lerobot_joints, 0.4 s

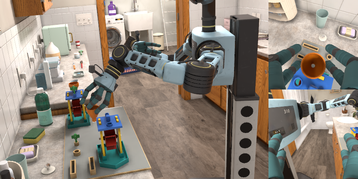R joints 31 36 -12 108 137 -95 40, 348 -107 307, -48 88 -7, 88 47 -7, 112, tips 19 -66 131, 19 66 131, -19 66 131, -19 -66 131. L joints 92 78 -82 114 -129 84 -18, 539 439 238, 57 43 -70, 60 -80 1, 44, tips 19 30 131, 19 -30 131, -19 -31 131, -19 31 131. Torso joints 646. Camera 259 1440 644, 11 -94 -33, -99 -9 -8
{"right_j1.pos": 30.7, "right_j2.pos": 35.8, "right_j3.pos": -12.3, "right_j4.pos": 108.0, "right_j5.pos": 136.6, "right_j6.pos": -95.0, "right_j7.pos": 39.8, "right_grip.pos": 100, "right_thumb_x.pos": 18.6, "right_thumb_y.pos": -65.8, "right_thumb_z.pos": 131.2, "right_index_x.pos": 18.6, "right_index_y.pos": 65.7, "right_index_z.pos": 131.2, "right_middle_x.pos": -18.6, "right_middle_y.pos": 65.7, "right_middle_z.pos": 131.2, "right_ring_x.pos": -18.6, "right_ring_y.pos": -65.7, "right_ring_z.pos": 131.2, "left_j1.pos": 91.9, "left_j2.pos": 78.5, "left_j3.pos": -82.1, "left_j4.pos": 114.2, "left_j5.pos": -128.7, "left_j6.pos": 84.2, "left_j7.pos": -17.7, "left_grip.pos": 39, "left_thumb_x.pos": 18.5, "left_thumb_y.pos": 30.3, "left_thumb_z.pos": 131.2, "left_index_x.pos": 18.6, "left_index_y.pos": -29.9, "left_index_z.pos": 131.2, "left_middle_x.pos": -18.6, "left_middle_y.pos": -31.2, "left_middle_z.pos": 130.6, "left_ring_x.pos": -18.6, "left_ring_y.pos": 31.2, "left_ring_z.pos": 130.9, "t1.pos": 645.7}

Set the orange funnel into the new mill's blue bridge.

{"right_j1.pos": 30.9, "right_j2.pos": 35.7, "right_j3.pos": -12.4, "right_j4.pos": 107.7, "right_j5.pos": 136.5, "right_j6.pos": -95.1, "right_j7.pos": 39.7, "right_grip.pos": 100, "right_thumb_x.pos": 18.6, "right_thumb_y.pos": -65.8, "right_thumb_z.pos": 131.2, "right_index_x.pos": 18.6, "right_index_y.pos": 65.7, "right_index_z.pos": 131.2, "right_middle_x.pos": -18.6, "right_middle_y.pos": 65.7, "right_middle_z.pos": 131.2, "right_ring_x.pos": -18.6, "right_ring_y.pos": -65.7, "right_ring_z.pos": 131.2, "left_j1.pos": 91.5, "left_j2.pos": 93.7, "left_j3.pos": -80.4, "left_j4.pos": 126.4, "left_j5.pos": -123.1, "left_j6.pos": 77.5, "left_j7.pos": -26.2, "left_grip.pos": 39, "left_thumb_x.pos": 18.5, "left_thumb_y.pos": 30.1, "left_thumb_z.pos": 131.5, "left_index_x.pos": 18.6, "left_index_y.pos": -30.3, "left_index_z.pos": 131.2, "left_middle_x.pos": -18.6, "left_middle_y.pos": -28.2, "left_middle_z.pos": 130.7, "left_ring_x.pos": -18.6, "left_ring_y.pos": 28.2, "left_ring_z.pos": 130.9, "t1.pos": 645.7}
